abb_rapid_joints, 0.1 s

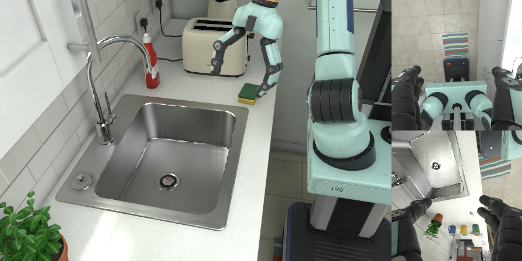R joints 11 -51 -7 125 -60 96 -120, 165 -473 1245, 26 -21 -94, 36 93 -10, 106, tips 0 -69 177, 15 60 178, -15 60 178. L joints -53 23 -12 81 -45 109 97, 449 -27 1276, 0 0 -100, 0 -100 0, 152, tips 0 92 177, 15 -91 178, -15 -91 178. Torso joints 525. Camera 877 -395 1711, -72 -20 -66, -23 97 -4
T_ROB_R: MoveAbsJ [11.2,-50.6,-7.0,124.7,-60.0,96.4,-120.1], vmax, fine, tool0;
T_ROB_R: g_MoveTo 106.4;
T_ROB_R: Set_thumb [0.0,-68.5,176.8];
T_ROB_R: Set_index [15.2,60.4,178.1];
T_ROB_R: Set_middle [-15.2,60.4,178.1];
T_ROB_L: MoveAbsJ [-53.0,23.3,-12.5,80.7,-45.3,109.4,96.9], vmax, fine, tool0;
T_ROB_L: g_MoveTo 152.3;
T_ROB_L: Set_thumb [0.0,92.0,176.6];
T_ROB_L: Set_index [15.2,-90.6,178.0];
T_ROB_L: Set_middle [-15.2,-90.6,178.0];
Set_torso [525.3];

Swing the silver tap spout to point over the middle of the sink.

T_ROB_R: MoveAbsJ [12.6,-56.7,-12.5,125.8,-63.5,91.7,-119.0], vmax, fine, tool0;
T_ROB_R: g_MoveTo 89.0;
T_ROB_R: Set_thumb [0.0,-59.5,176.8];
T_ROB_R: Set_index [15.2,49.4,178.1];
T_ROB_R: Set_middle [-15.2,49.4,178.1];
T_ROB_L: MoveAbsJ [-53.0,23.2,-12.5,80.7,-45.3,109.3,97.0], vmax, fine, tool0;
